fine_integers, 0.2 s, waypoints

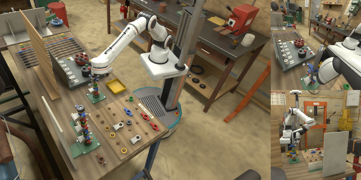R 631 188 183, 30 -25 -92, -62 -78 1, 12, tips 22 43 177, 22 88 178, 10 63 89, -14 60 79, -31 59 72. Base. Camera 755 1105 983, -30 -64 -71, -93 35 8
63125,18767,18293,27856,-9657,5671,1188,2204,4258,17652,2167,8813,17839,973,6339,8918,-1402,6010,7924,-3107,5941,7199,0,0,0

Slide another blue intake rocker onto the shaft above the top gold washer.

63186,18879,17044,27046,-11398,5492,0,2237,5357,17406,2410,7441,17510,967,6346,8917,-1424,6050,7904,-3048,5938,7189,-10,7,4
